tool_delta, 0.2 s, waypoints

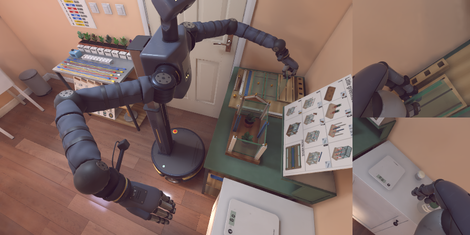R -113 555 111, 0 100 0, 96 0 -26, 96, tips 15 -12 123, 21 106 124, 4 106 125, -13 107 122, -28 104 102. L 661 750 871, 4 100 -9, -93 7 37, 0, tips 15 -40 124, 24 -53 125, 5 -53 125, -10 -41 57, -21 -40 52. Base. Camera 913, -6 79 61, 100 8 0

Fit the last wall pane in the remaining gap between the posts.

R500500500t500500500i500500500r500500500 L507500465500500500500t502483493i498509496m500509496r500500500l500499499 B500500500
